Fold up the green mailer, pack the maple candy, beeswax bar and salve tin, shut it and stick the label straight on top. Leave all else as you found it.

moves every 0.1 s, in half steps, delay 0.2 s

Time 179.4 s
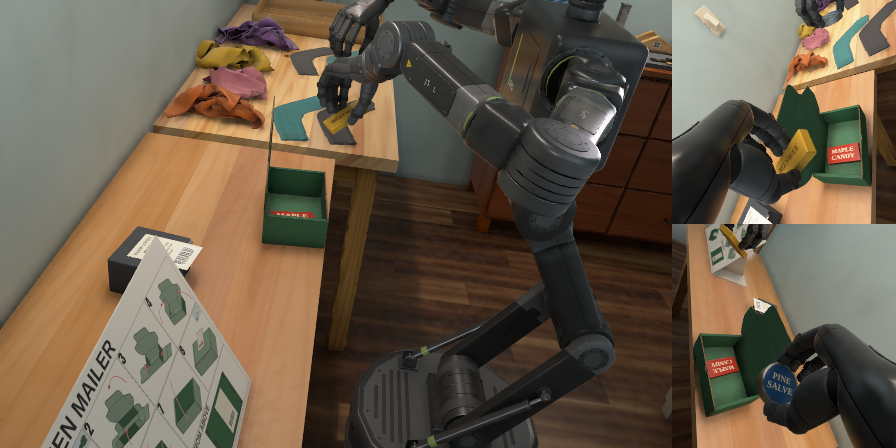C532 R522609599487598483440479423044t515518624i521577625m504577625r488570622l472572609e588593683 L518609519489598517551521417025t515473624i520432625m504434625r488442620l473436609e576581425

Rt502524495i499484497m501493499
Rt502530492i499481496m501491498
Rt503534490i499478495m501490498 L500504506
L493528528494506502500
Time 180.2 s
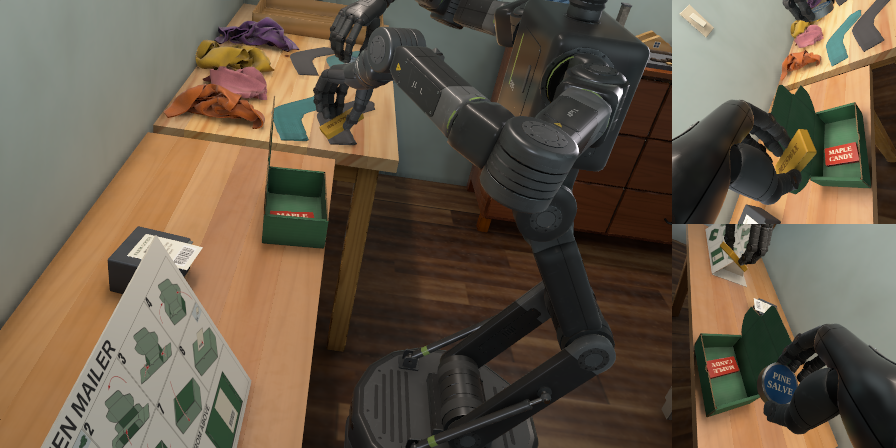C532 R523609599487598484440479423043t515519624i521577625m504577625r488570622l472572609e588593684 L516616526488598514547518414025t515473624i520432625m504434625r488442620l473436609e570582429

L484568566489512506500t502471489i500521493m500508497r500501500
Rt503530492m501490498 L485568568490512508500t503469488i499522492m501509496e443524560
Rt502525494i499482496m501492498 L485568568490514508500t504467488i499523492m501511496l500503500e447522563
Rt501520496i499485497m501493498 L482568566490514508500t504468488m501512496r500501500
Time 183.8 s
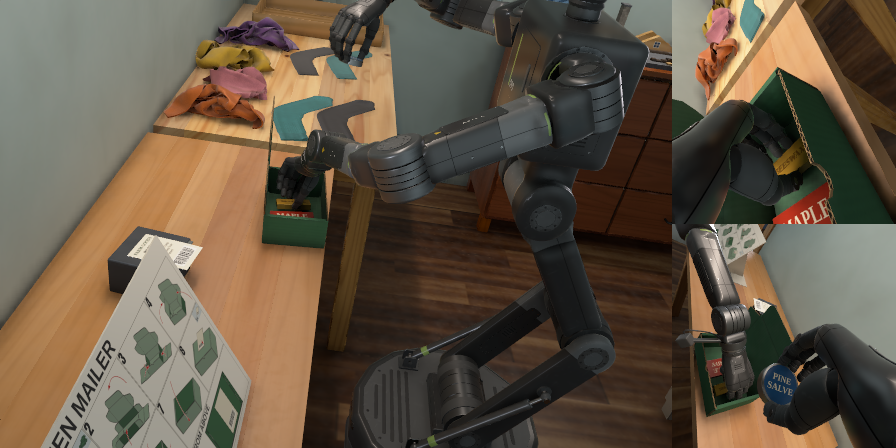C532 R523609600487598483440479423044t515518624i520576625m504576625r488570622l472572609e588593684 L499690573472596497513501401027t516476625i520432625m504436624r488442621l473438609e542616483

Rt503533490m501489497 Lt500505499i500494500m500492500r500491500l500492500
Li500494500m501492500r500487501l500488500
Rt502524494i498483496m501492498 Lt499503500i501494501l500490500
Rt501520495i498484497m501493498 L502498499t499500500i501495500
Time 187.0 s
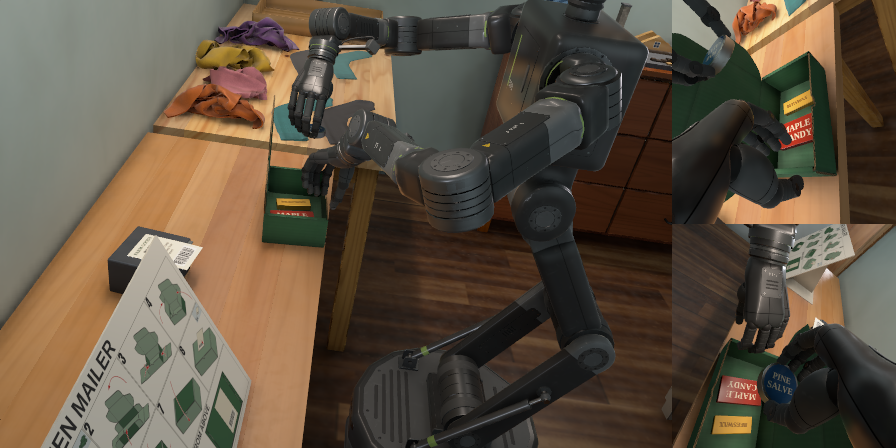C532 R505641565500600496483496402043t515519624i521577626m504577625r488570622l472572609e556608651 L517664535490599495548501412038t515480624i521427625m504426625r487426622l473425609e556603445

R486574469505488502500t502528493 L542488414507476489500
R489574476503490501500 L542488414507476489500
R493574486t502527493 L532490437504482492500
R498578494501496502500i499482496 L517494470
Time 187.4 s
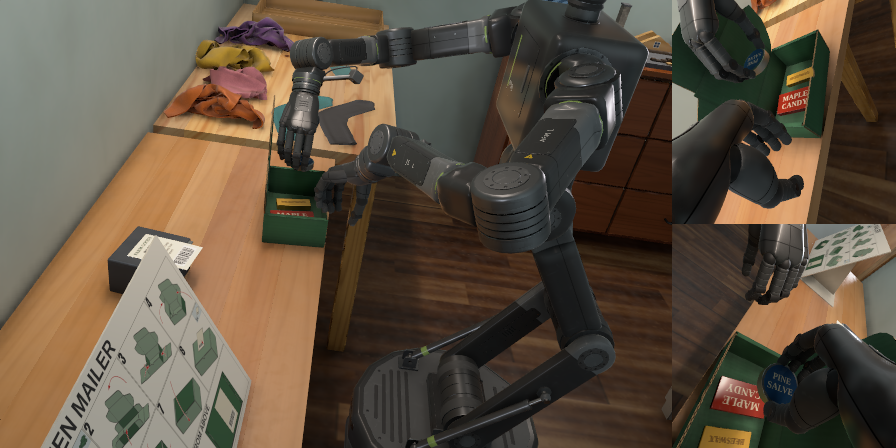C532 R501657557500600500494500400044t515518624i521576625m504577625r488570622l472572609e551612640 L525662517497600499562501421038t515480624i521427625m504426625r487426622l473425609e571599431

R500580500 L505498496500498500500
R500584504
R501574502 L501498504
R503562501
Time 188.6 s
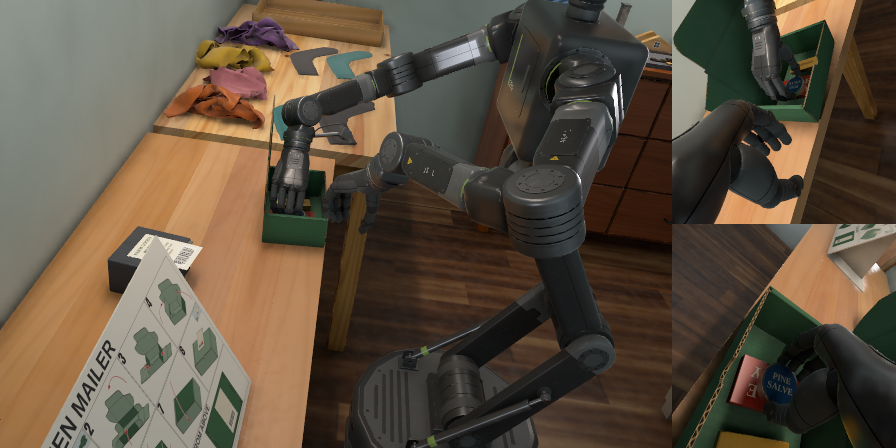C532 R500687555500600500496500400044t515518624i521577625m504577625r488570622l472572609e555626630 L529662511500600500567500425038t515480624i521427625m504426625r487426622l473425609e579596425

Rt502528493i499482496m501492498
Rt503533491i499479495m501491498
Rt503535490i500478495m501490498 L501498504
hold
Ri499478495
Rt502533490
Rt502531491i498479495
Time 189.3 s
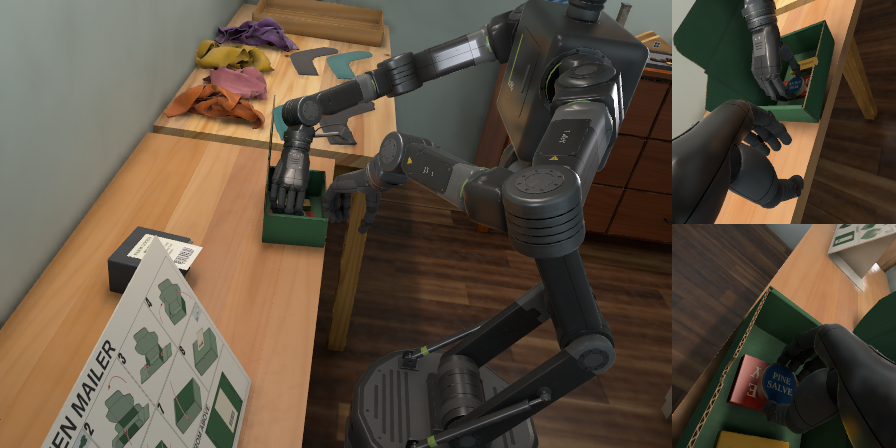C532 R500687556500600500496500400043t515518624i522576625m504577625r488570622l472572609e555626630 L528662511500600500567500425038t515480624i521427625m504426625r487426622l473425609e579596425

Rt502522495i499485497m500493498
Rt501507499i500496499m500498499
Rt500499500i501500500m500501500r500501500l500501500
Rt500499500i500501500m500501500r500502500l500502500
Rt500498500i500502500m500502500r500503500l500503500
Rt500498500i500502500m500503500r500503500l500503500
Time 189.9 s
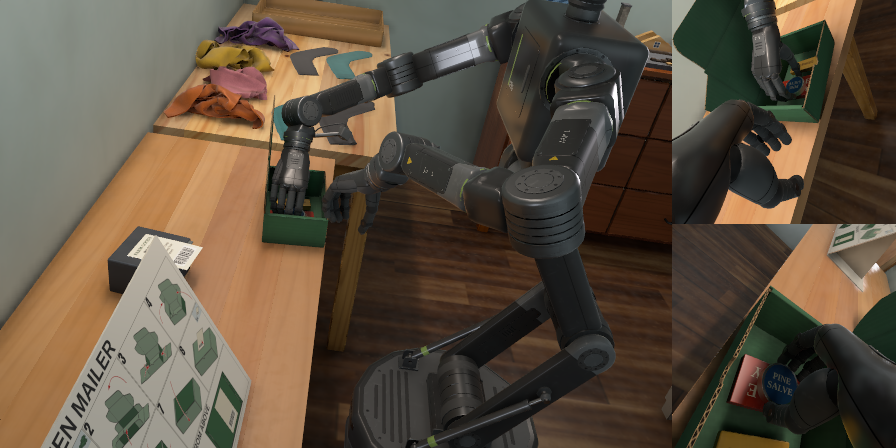C532 R500687556500600500496500400047t515516624i521578625m504578625r488571622l473572609e555626630 L528662511500600500567500425038t515480624i521427625m504426625r487426622l473425609e579596425

Rt500493500i500506500m500506500r500508500l500508500
Ri500506500m500506500r500511500l500509500
Ri500503500m500503500
Rt500499500l500505500
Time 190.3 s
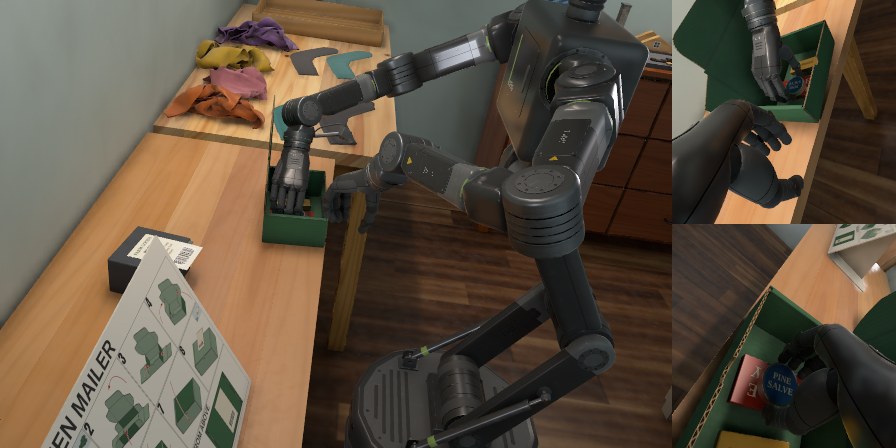C532 R500688556500600500496500400055t515512625i521582625m504582625r488577622l473579609e555626630 L528662511500600500567500425038t515480624i521427625m504426625r487426622l473425609e579596425

Rm500499500l500503500
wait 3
R501494502
R501482502
R501464502
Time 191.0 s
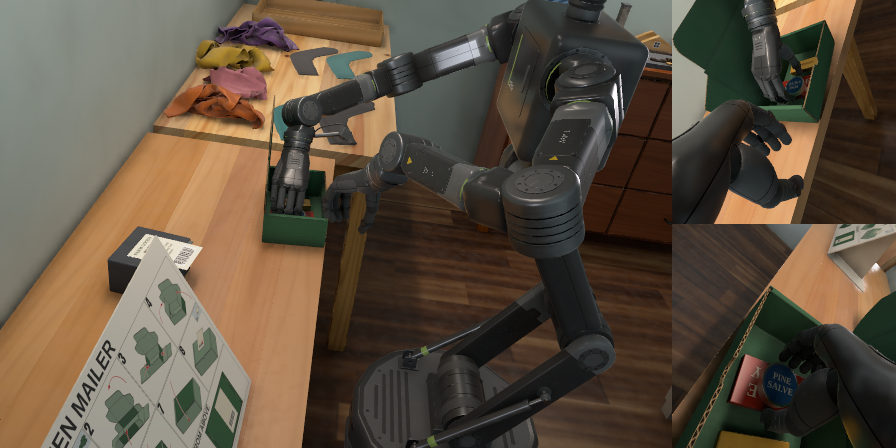C532 R500688555500600500496500400059t515510625i521584625m504584625r488584622l473586609e555626630 L528662511500600500567500425038t515480624i521427625m504426625r487426622l473425609e579596425

R503448501
R503438501
R503426501
R501426502
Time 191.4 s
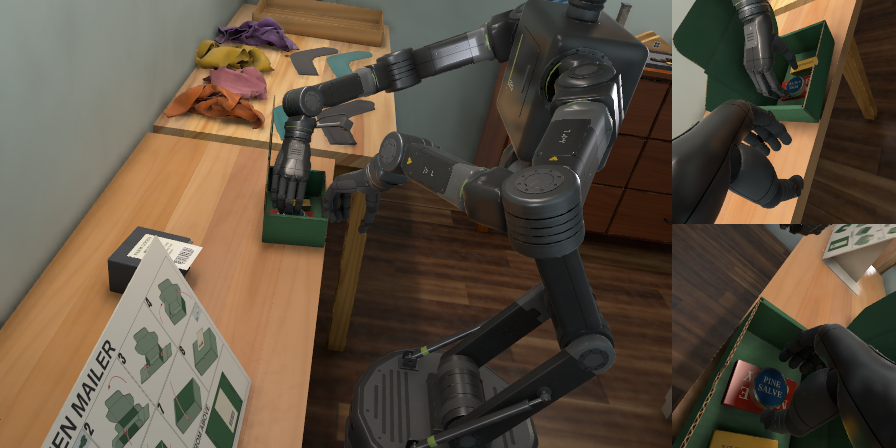C532 R500680555500600500496500400059t515510625i521584625m504584625r488584622l473586609e554624632 L528662512500600500567500425038t515480624i521427625m504426625r487426622l473425609e579596425

R501450502
R503480501499500498500
hold
R503498501
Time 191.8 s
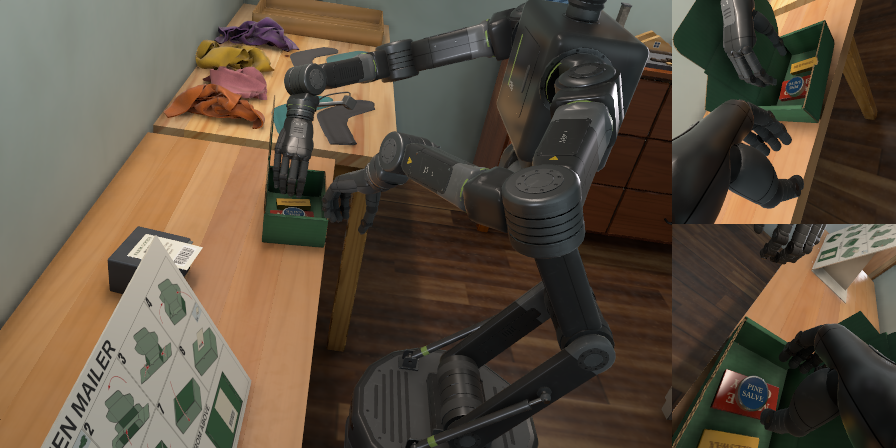C532 R500669556500600500496500400059t515510625i521584625m504584625r488584622l473586609e552619634 L528662511500600500567500425038t515480624i521427625m504426625r487426622l473425609e579596425

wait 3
R503498503
hold
hold
R506498504498506501500 L501496504501496497500t500501500i500499500r500499500l499499500
R523494515493536503500t500506500i500494500m500494500r500494500l500494500e527506554 L492496512513474489500t500506500i500493500m500494500r500494500l499493500
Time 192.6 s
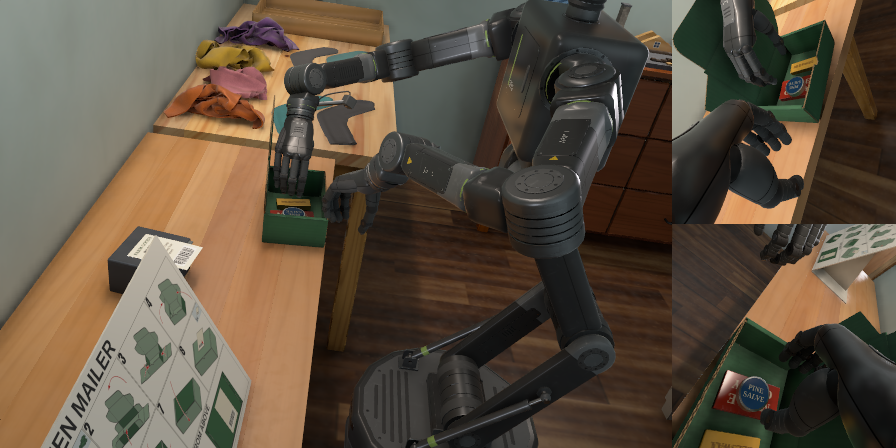C532 R500669556500600500496500400059t515510625i521584625m504584625r488584622l473586609e552619635 L528662511500600500567500425038t515480624i521427625m504426625r487426622l473425609e579596425

R542490527484568504500t500512500i500488500m500488500r500488500l500489500 L479498518525450480500t500512500i500488500m500488500r500488500l500489500
R554488531481582507500t500512500i500488500m500488500r500488500l500489500 L469498520531440475500t500513500i500487500m500487500r500488500l501490500e490512508
R553488527479580508500t500511500i500489500m500489500r500489500l500490500e578540571 L462496518531442480500
R547488523483576511500t500503500i500495500m500495500r500494500l500496500e577556542 L456496512530446484500
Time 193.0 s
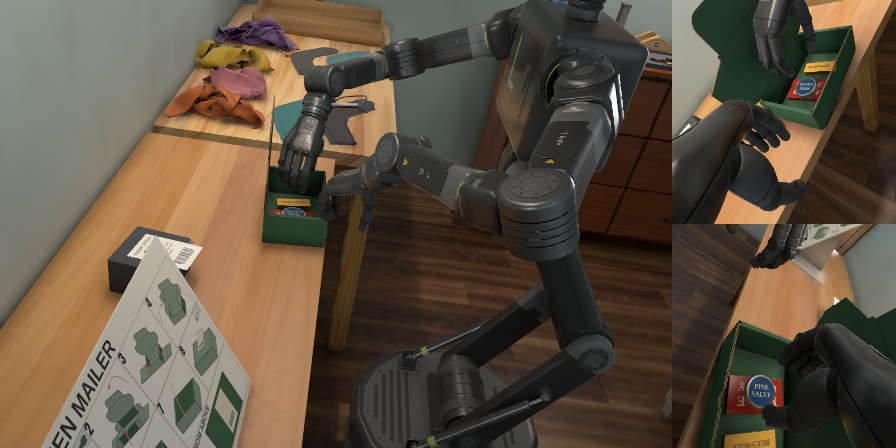C532 R505668559497600494466494406044t515517625i521576626m504576625r488576622l473578609e558620644 L526661514508599512581501442054t515487624i521418625m504418625r487418622l472416610e578597426

R539492519485570512500t500503500i500496500m500496500l500496500 L452498507528452490500l499497499
R532492518488566513500m500499500 L445496501523460493500
R528494517490562512500t501508498i500495499m500497499 L441496501518466497500
R523496517493556511500t500502500i500499500m500499500 L437496502512474498500
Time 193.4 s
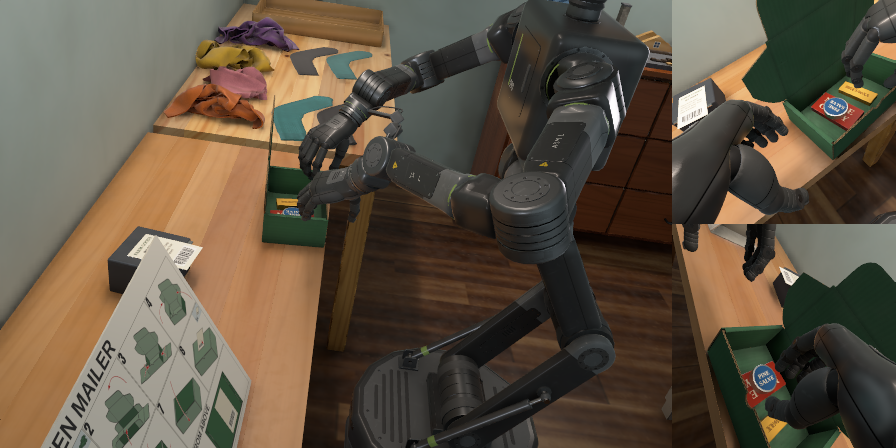C532 R514666563485598487426480435030t515524625i521568625m504568625r488568622l473571609e573630655 L517661517509593535597500474066t515494624i521413625m504412625r487413622l473411609e577600427

R520498514495550510500i500501500 L434494499506482500500
R515498511497542510500m500501500 L423490493503488501500l500501500
R512498510498538507500m500501500e520534467 L412490486501492502500
R508498510500532506500 L403490485l500501501e454492530
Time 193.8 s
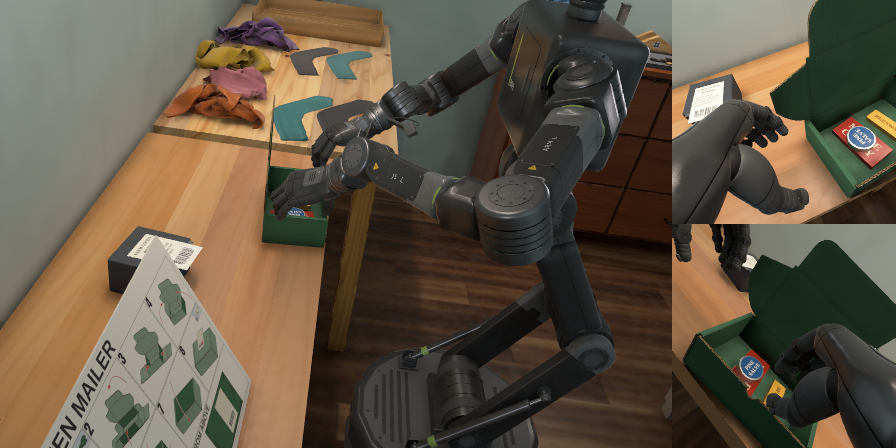C532 R518665566473596489410471467026t515526624i521567625m504567625r488568622l473570609e584642651 L503660517504590544600500490067t515494624i521413625m504412625r487413622l472410609e573604431

R507500506500524506500 L402492490l500499500
R506502504501516504500 L402494496502506499500
R503504503501510502500 L408498500504512499500
R494524502 L425498505504516500500
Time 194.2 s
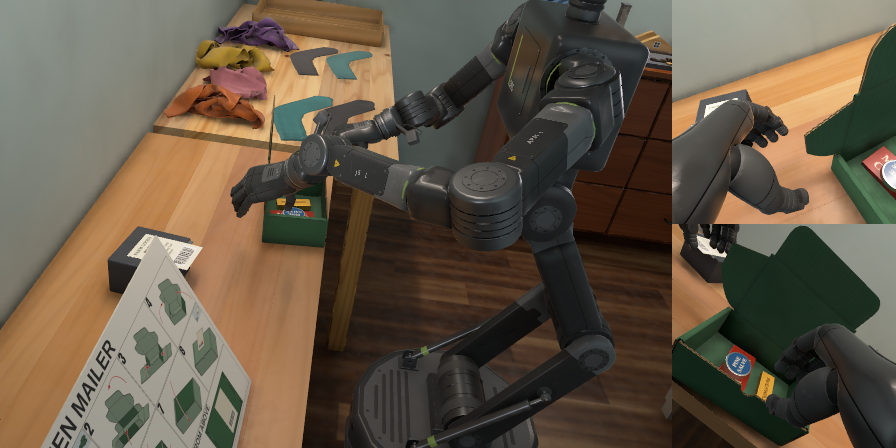C532 R519665567467594495407466486027t515526625i521568625m504567625r488568622l473570609e588648645 L484659514503590544600500493067t515494624i521413625m504412625r487413622l472411609e564603436

R488542502500502500500 L446498516507520502500
R493536503 L469500537509522501500l499497499
L483504558508524499500
L503504559508522499500
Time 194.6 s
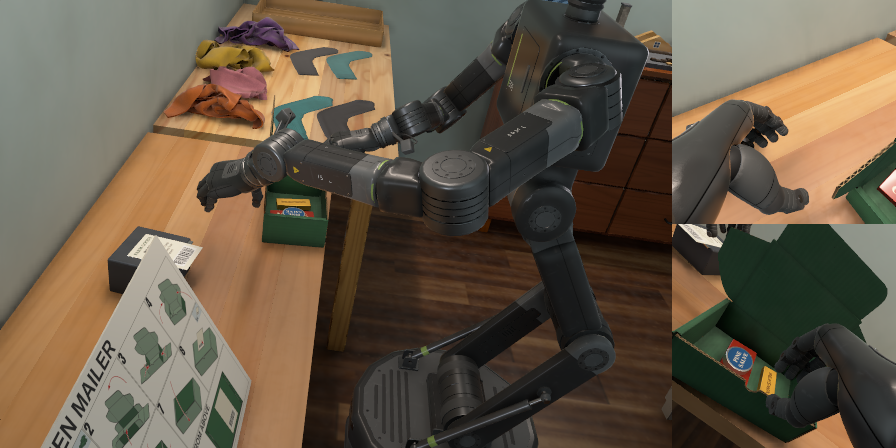C532 R517671568466594496407466489027t515526625i521568625m504567625r488568622l473570609e589650643 L470659516510588547598500480067t515494624i521413625m504412625r487413622l473413610e555604446

L513502546506516500500
L514500525
hold
L502498499500500500500
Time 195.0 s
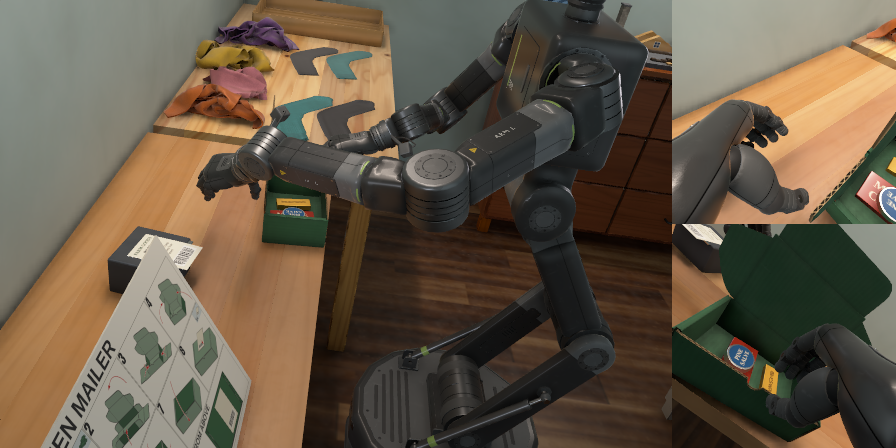C532 R517671568466594496407466489027t515526625i521568625m504567625r488568622l473570609e590650643 L470660527517585550594500467067t515494624i521413625m504412625r487413622l473413610e551608453

L502498499
hold
R500504500t500506500i500495500m500495500r500494500l500495500 L505498502
R498516501 L511498502
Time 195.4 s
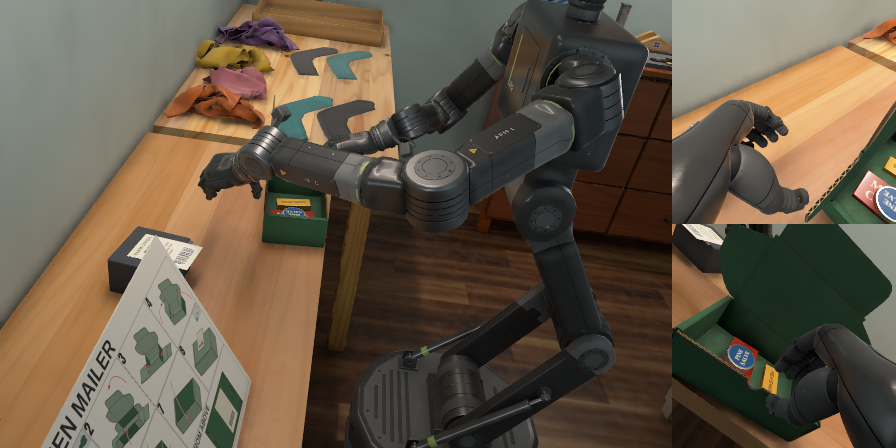C532 R517671568466594496407466489027t515526625i521568625m504567625r488568622l473570609e590650643 L470660527517585550594500467067t515494624i521413625m504412625r487413622l473413610e551609454

R498526501500502500500t500506500i500495500m500495500r500494500l500495500 L513498501
R500532500499504498500t500505500i500495500m500495500r500494500l500494500
R502536499500506496500t500505500i500495500m500495500r500494500l500494500e505506490
R500538500500510496500t500505500i500495500m500495500r500494500l500494500e503508486
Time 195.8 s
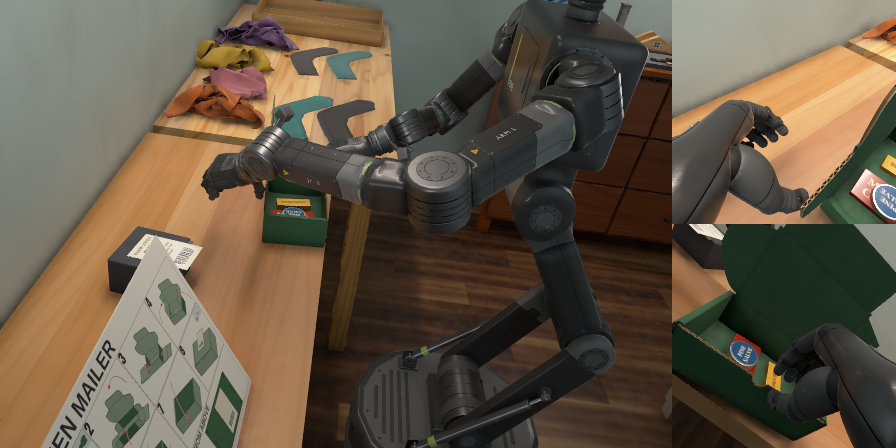C532 R517675568466594497406466490016t515532625i521563625m504562625r488562622l473565609e591650643 L472660527517585550594500467067t515494624i521413625m504412625r487413622l473413610e551609453

R500528500500510496500t500505500i500495500m500495500r500494500l500494500
R503516501t500505500i500495500m500495500r500494500l500494500
Rt500501500i500494500m500495500l500495500 L503496501
Rt500502499i500497500m500499500r500498499l500498499
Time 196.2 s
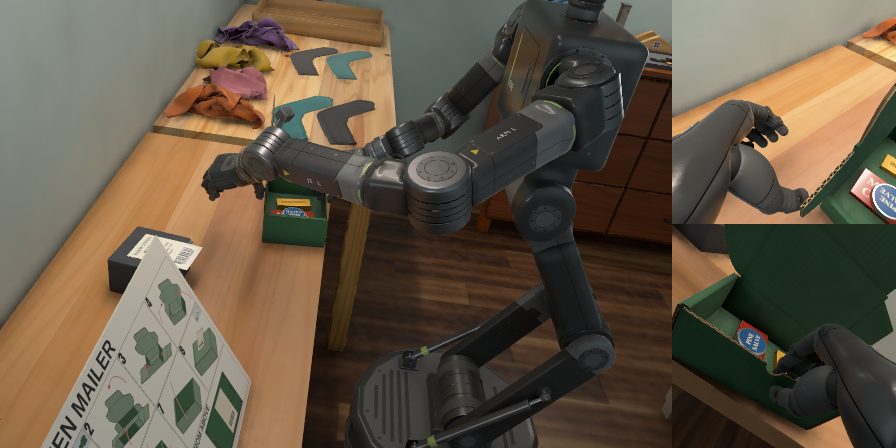C532 R517682568469595499405469495005t515537625i521557626m504556625r488555622l472557610e592652640 L472660527517585550594500467067t515494624i521413625m504412625r487413622l473413610e551609453

Rt501515494i499494497m500498498r500496498l501497499
Rt503528488i499489494m500495497r500495498l501497499
R503502501t504536482i498484492m500492496r501495498
R503504501t504534483r501494497
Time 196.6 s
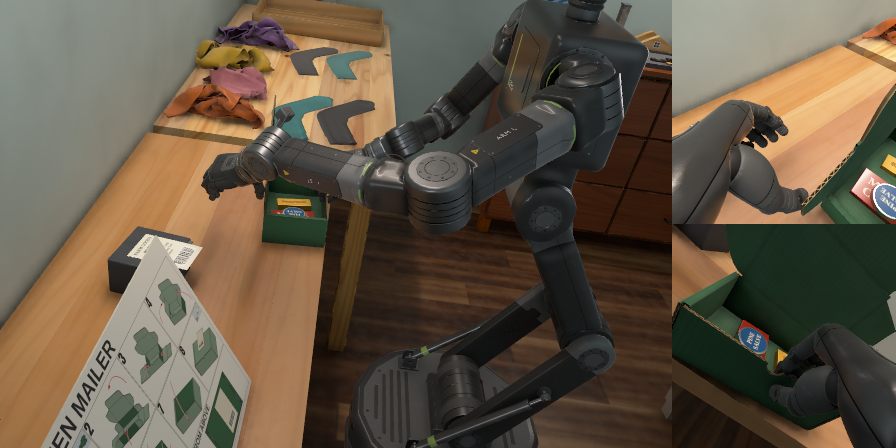C532 R517682568470595499405470495000t515538625i521553625m504553625r487553622l472556609e592652640 L472660527517585550594500467067t515494624i521413625m504412625r487413622l473413610e551609453

R503506501i498484492m501492496
R501510502l501496499
R501514502
R503518501
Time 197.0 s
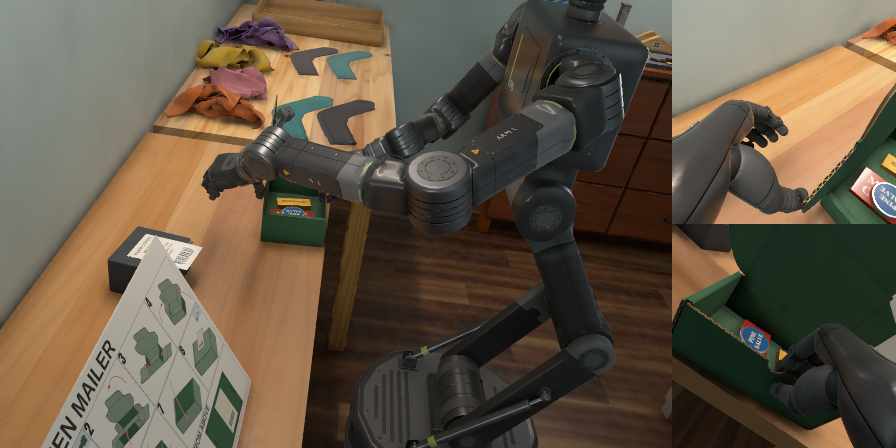C532 R517682568469595499405469495000t516540624i524552625m504553625r487553622l472556610e592652640 L472660527517585550594500467066t515494624i521413625m504412625r487413622l473413610e551609453

R502520499 L506500500502500499500
L516500498504498499500
Rt504533482i493486493m500493496r501495498 L527500498507494497500e518496474
L533500498509492497500
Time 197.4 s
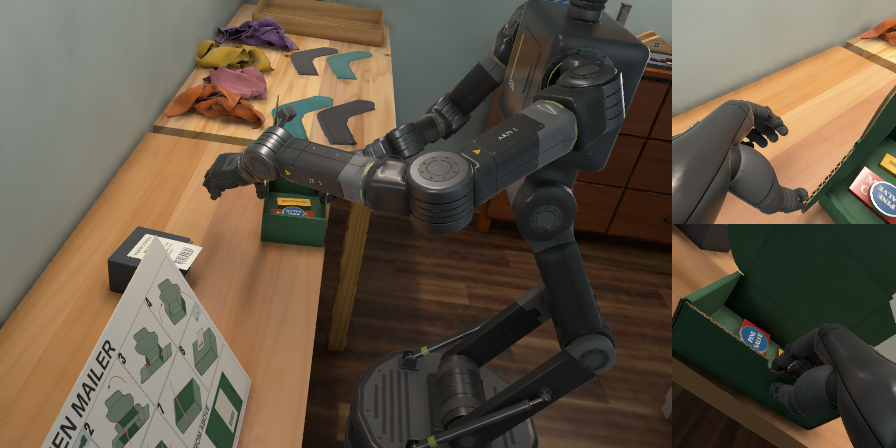C532 R517683568469595499405469495000t516540624i527552625m504552624r487553622l472555610e592652640 L473660527518584551594500467066t515493624i521413625m504412625r487413622l473413610e552609453

L535502502513490495500t501501500
Rt504532483i496484492 L536504506517488494500t501502500
L535506515519486495500
L534504528521484494500t502503500
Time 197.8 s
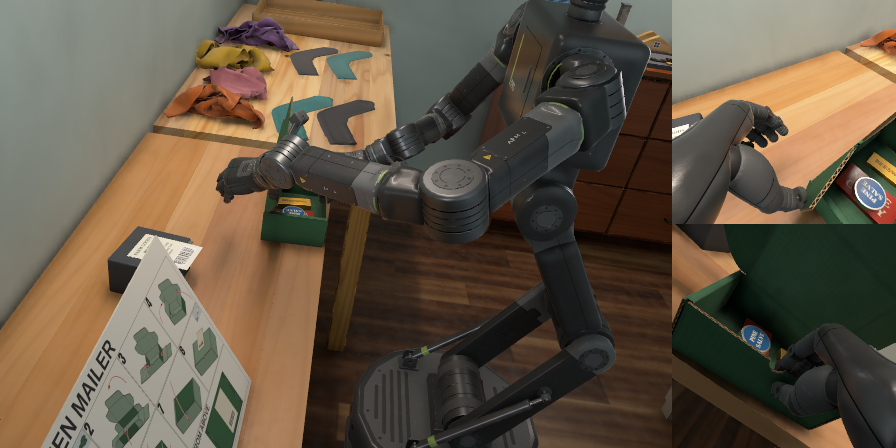C532 R517683568469595499405469495000t515541623i523553625m503553624r487553622l472556610e592652640 L479660527516581556596500472065t514492624i521413625m504412625r487413622l473413610e556609447

L529504538519482495500t503503500
L520500548512482498500
L506498551504482499500t504503501
L492496552502482499500
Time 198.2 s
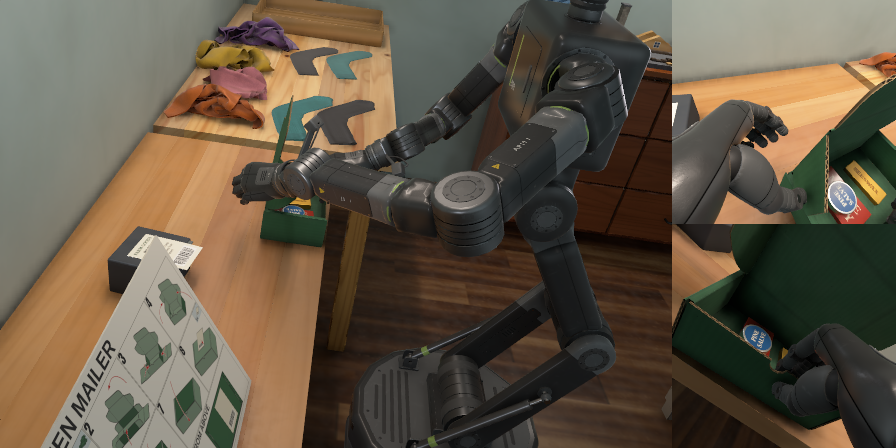C532 R517683567469595499405469495000t514541623i522553625m503553624r487553622l471555610e592652640 L486660532511571569599500484065t513493624i521413625m504412625r487413622l473413610e560611443

L479496546500482500500t505502501e484524532
L470494539500484500500t504501500
L464496529500486500500t504500500
L463498520500488500500
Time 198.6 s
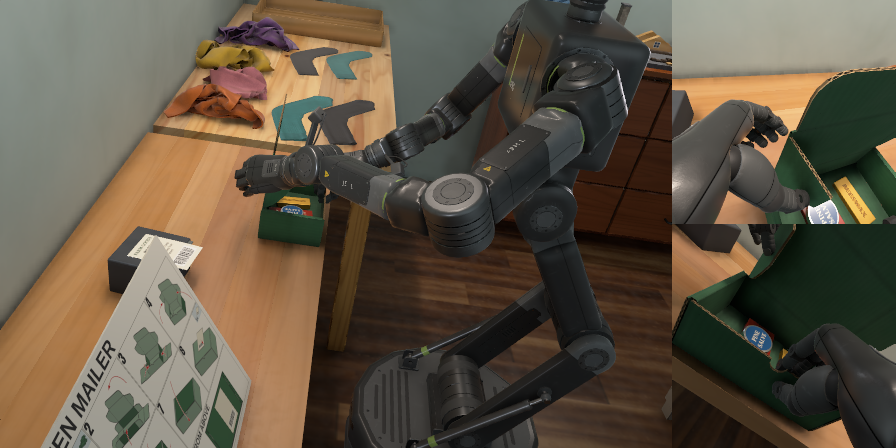C532 R517683567469595498405469495000t515542623i522554625m503554625r487553622l471555610e592652640 L484660541503571571600500495069t515496625i521413625m504412625r487413622l473413610e559614447

L462500512498490501500t502498500
L465502509498492501500t501497500
L474502505t500495500
Ri498481491 Lt499495500
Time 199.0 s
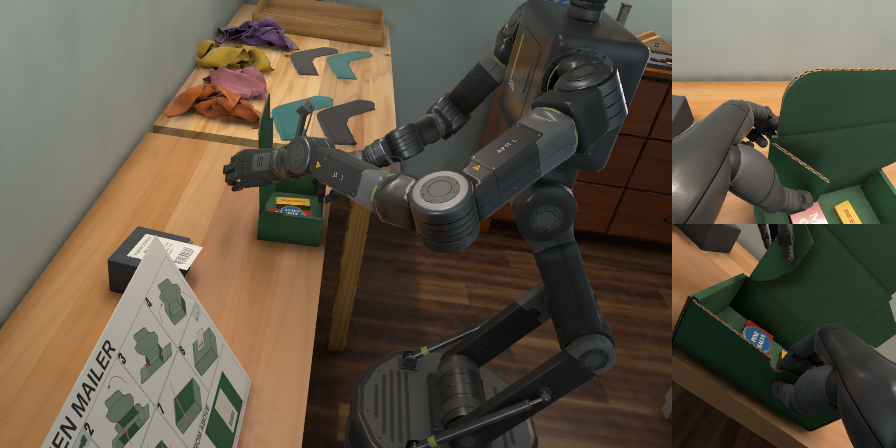C532 R517683568469595498405469495000t515542623i522554625m503554625r487553622l471555610e592652640 L477660545499571571600500502070t518498625i521413625m504412625r487413622l473413610e555617453

L496500500500498500500t498494500
L497500499
Lt498495499
Lt498495499
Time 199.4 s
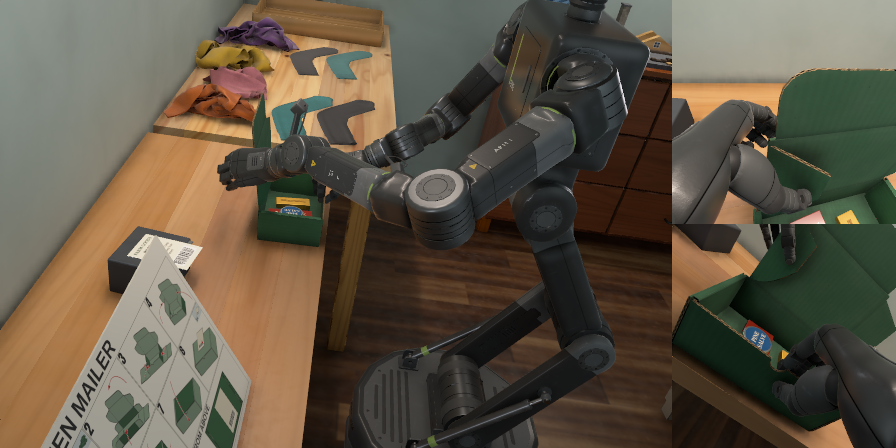C532 R517683567469595498405469495000t514542623i520554625m503554625r487553622l471555610e592652640 L475660545497571571600500504068t517496624i521413625m504412625r487413622l473413610e554617455

hold
Lt499496500
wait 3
L503498501t500497501
Rt504530484l501496499 L522498496500506500500
L544496488500512500500
L553498476500516500500
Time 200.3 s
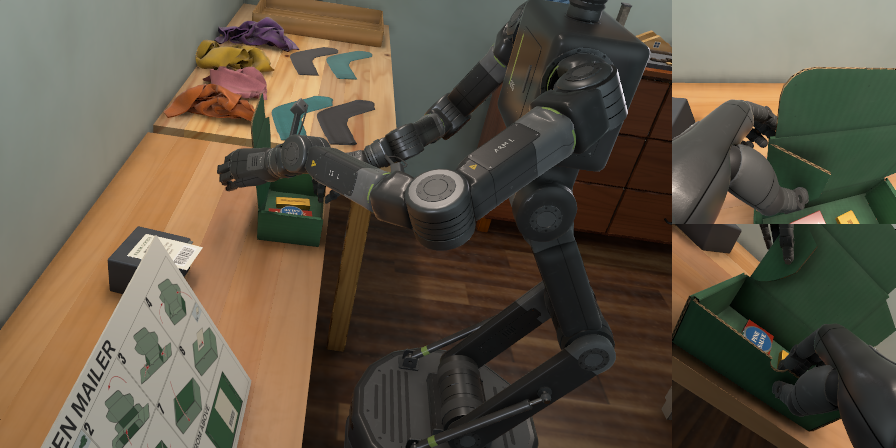C532 R517683567469595498405469495000t514542623i520554625m503554625r487553622l471555610e592652640 L475660545497571571600500504065t515493624i521413625m504412625r487413622l473412610e554617455

L546500464500520500500
L525502452500522500500t500501500
L507500444500522500500t500502500
L492498439500516500500t500503500
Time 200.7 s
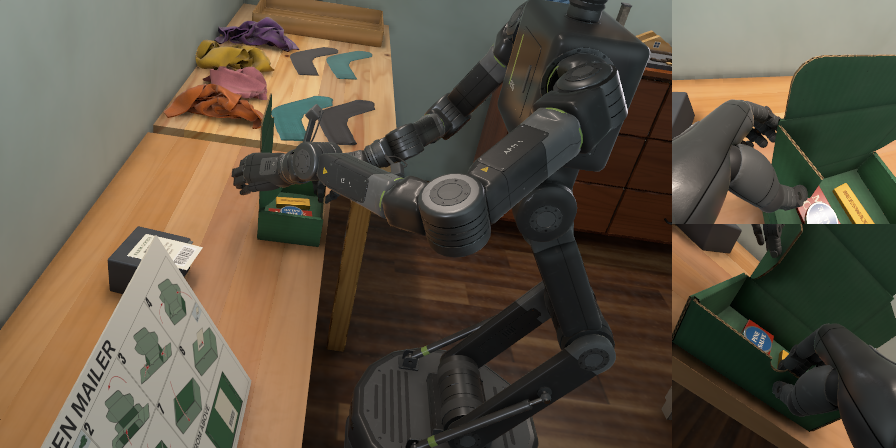C532 R517683567469595498405469495000t514542623i520554625m503554625r487553622l471555610e592652640 L484660540504571570600500494063t515491625i521413625m504412625r487413622l473412610e558614447

L488498440500510500500
L492498462
L499498485
L500498500
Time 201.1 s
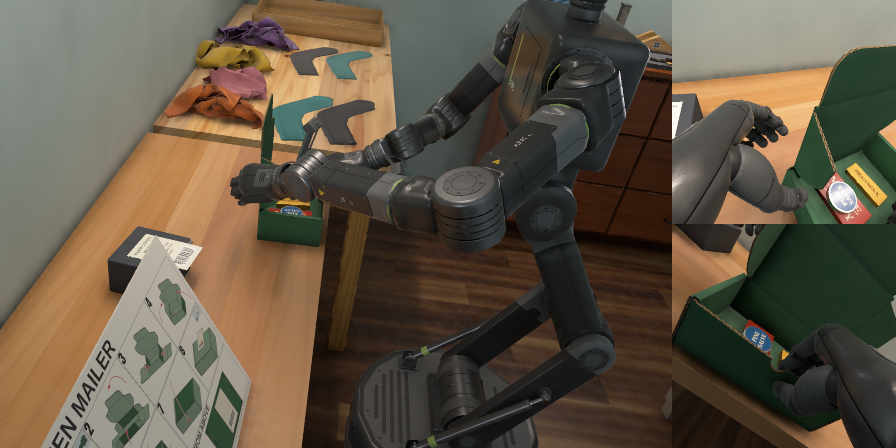C532 R517683567469595498405469495000t514542623i520554625m503554625r487553622l471555610e592652640 L484660528512571570599500483065t514493625i521413625m504412625r487413622l473412610e561608442

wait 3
L499500503
L497500503
Le496496501
Rt504529485 L497500503
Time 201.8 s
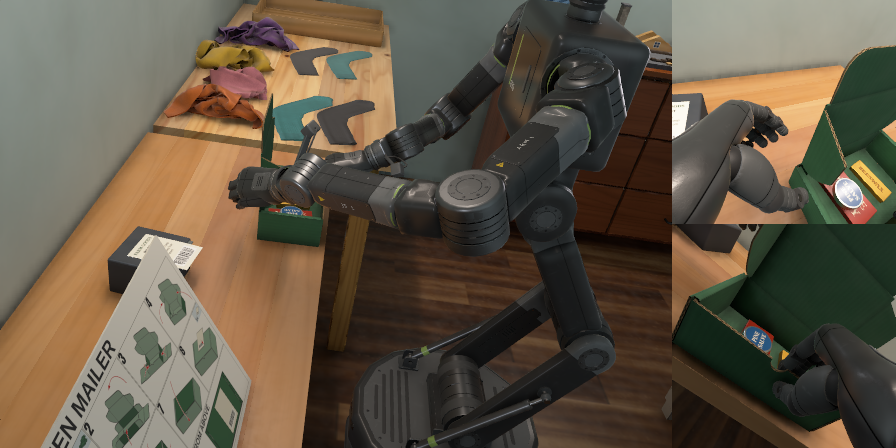C532 R517683567469595498405469495000t514542623i520554625m503554625r487553622l471555610e592652640 L484660526512571569598500482066t514493625i521413625m504412625r487413622l473412610e562609441

hold
hold
hold
R500510504499508498500t502515494i500490496m501495498r501497499l501498499 L541504502492506501500t501495500i500506500m500506500r500506500l500503500
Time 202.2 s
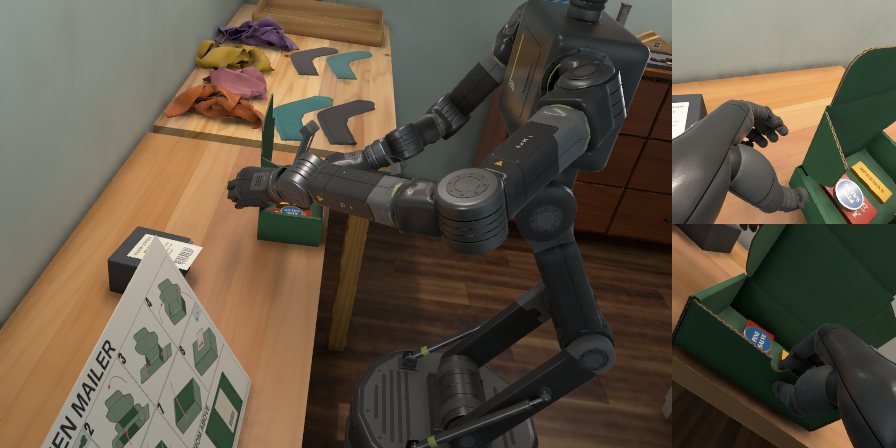C532 R517683567469595498405469495000t514542623i520554625m503554625r487553622l471555610e592652640 L484660526512571569598500482066t514493625i521413625m504412625r487413622l473412610e561608441

R497504503499512498500t500499500i500499500m500499500r500499500l500500501 L581508504482512504500t501490500i500511500m500511500r500511500l500508500
R494498502500514500500i500501500m500501500r500501500l500501500 L602508509473516508500t500489500i500512500m500512500r500512500l500508499e523458464
R494494502500514500500t500499500i500502500m500502500r500502500l500502500 L601506518466516513500t500490500i500512500m500512500r500512500e520472473
R494494502t500500499i500503500m500503500r500503499l500502500 L592506530462512518500t500490500i500511500m500511500r500507500l499506499e517506489
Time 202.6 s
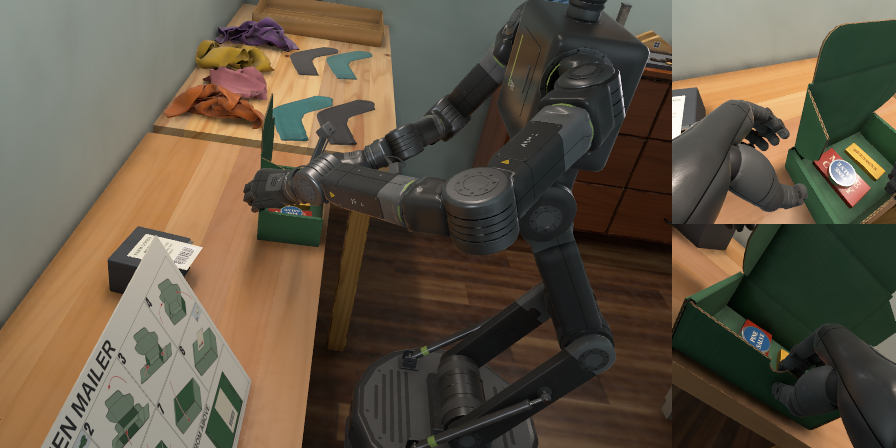C532 R516683567469595500405469499000t514540623i520555625m503554625r487554623l470556611e592653638 L494662526514576563597500477052t515487625i521420625m504420625r487420622l473418611e564606438

Rt500499500i500503500m500503500r500503499l500502500 L579506539460508525500t500491500i500505500m500505500r500505500
Rt501492500i500509500m500508500r501508499l501511499 L561504550461500534500t500497500i500504500m500504500r500504500l500505500
R501496502t501483500i501514500m500513500r501514500l501515499 L541504559461488538500i500501500m500501500l500505500
R501478502499500503500t501479500i501518500m501513500r501517500l501516499 L528506569462474542500t500496498i500504499m500503499l500504500
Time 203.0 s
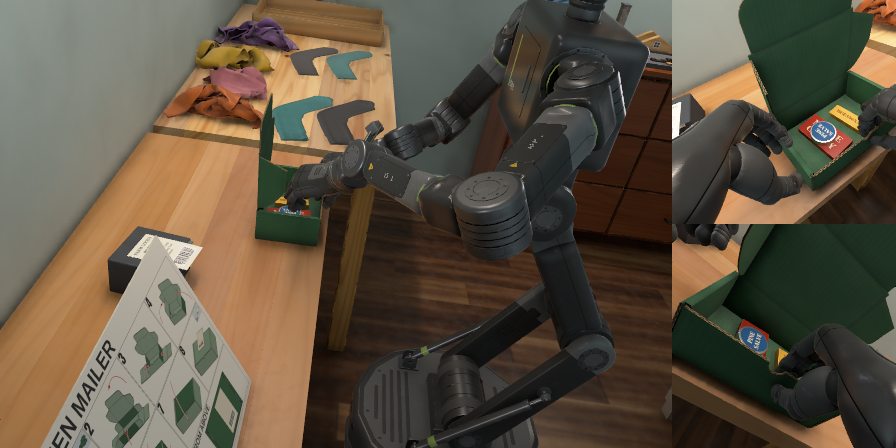C532 R515682568470595501405470503005t514538623i520558625m503557625r487557622l471559611e592654636 L511664531506591540595507470030t515476625i521431625m504431625r487429622l472425609e567605435

R503450501500496506500t500480500i501519500m501515500r500518500l501516499 L519506578463466544500t500498500i500501500m500501500l500502500
R505436502500492506500t500482501i501518501m501516501r500513500l500517499 L517508579471466536500t500496499i500502499l500501500
R508440504500488504500i500512500m500516500r500513500l501513499e483484523 L513512576477474525500t501493499i500503500m500502500l500501500e460564626
R508452522495480493500 L506524568486484514500t500500501i500499500m501500500
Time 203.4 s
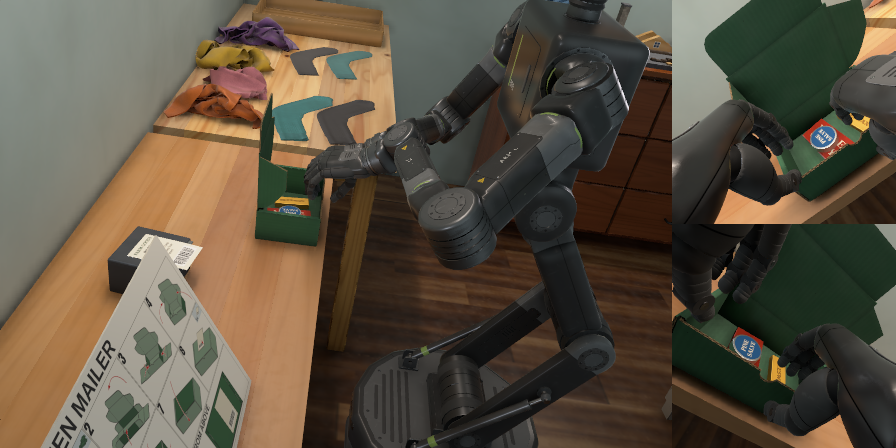C532 R515676567467594501406467502046t515516624i521579625m504574625r488577622l472579610e591653636 L515665544475596514595527482025t515474624i521434625m504433625r487432622l473429609e561621450

R513464551488472479500 L495534562t500502501m500499500
R513472581480468465500 L493532543m500499500
R516476599478468457500
R508476602475474460500
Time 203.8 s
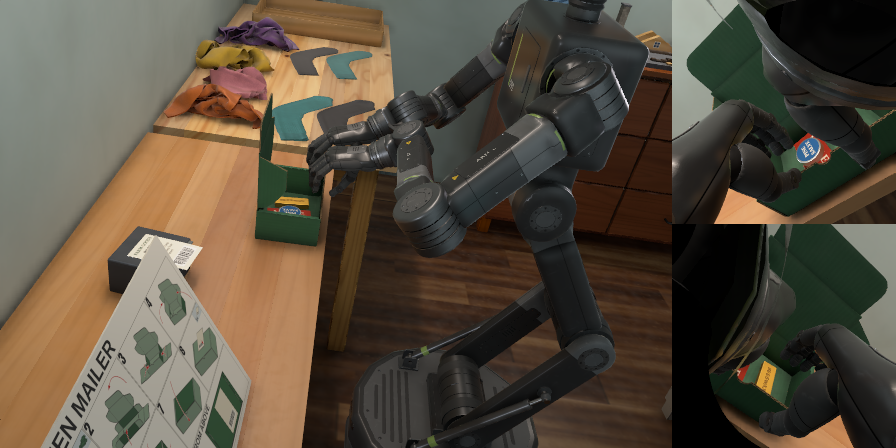C532 R518668574475597491404475489067t515506625i521588625m504587625r488587622l473590609e589648646 L515670556466594504593534490025t515473625i521433625m504433625r487432622l472430609e555632471

R498478597474486469500
R478480589473500478500
R453482586471512485500
R429482578474518488500
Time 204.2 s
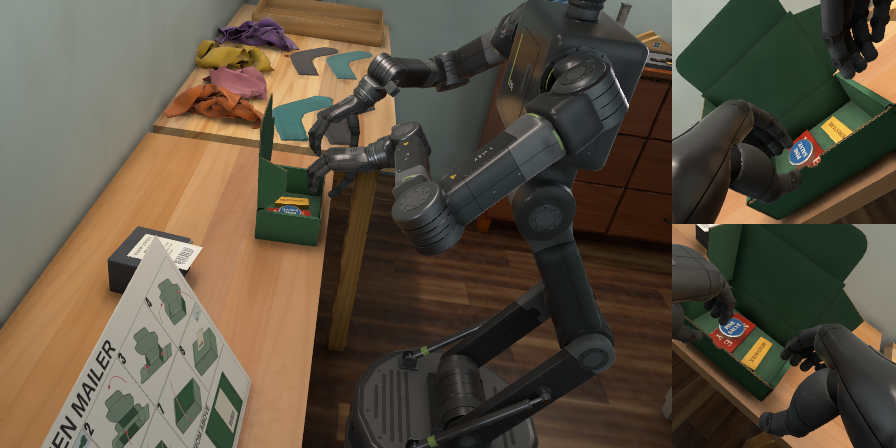C532 R520664591500597475403494477067t515506625i520588625m504588625r488587622l473590609e593631668 L515671558466594504593534489026t515474625i521433625m504433625r487432622l472430609e555633473

R414484566480518492500
R409486547488514496500
R405488531495512498500
R404488519e436498466
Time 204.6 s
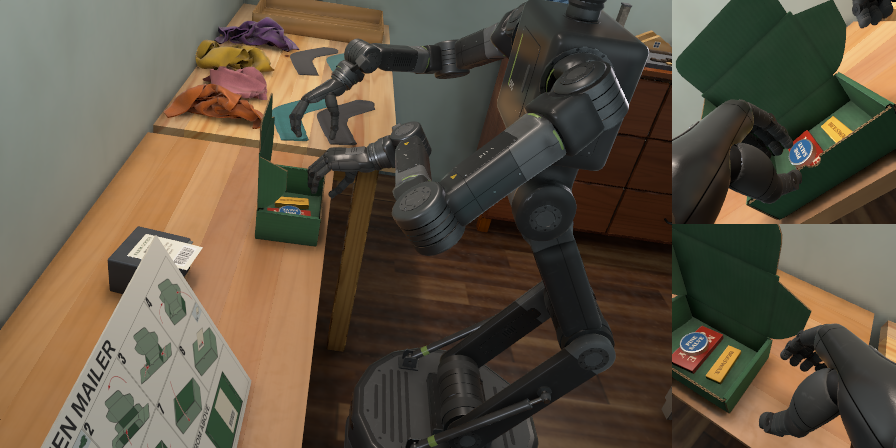C532 R505660607505590458401500488067t515506625i520588625m504588625r488587622l473590609e593625673 L515671558466594504593534489026t515474625i521433625m504433625r487432622l472430609e555633473

R406492512501504502500e430494460
R405494508501500502500
R403496504498494501500
R411498497496486500500
